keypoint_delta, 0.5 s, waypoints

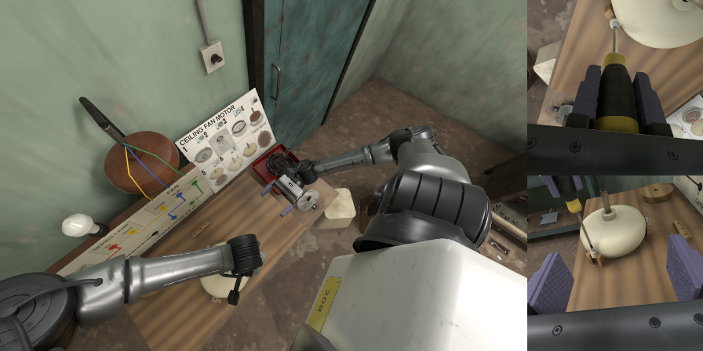R 35 674 216, -73 9 -68, -68 0 73, 92. L -45 652 34, -1 100 0, -89 -1 46, 29. Base. Camera 1675, 0 90 44, 100 0 0

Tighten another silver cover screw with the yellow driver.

R500500500 L499500499528500465472499535 B500500500
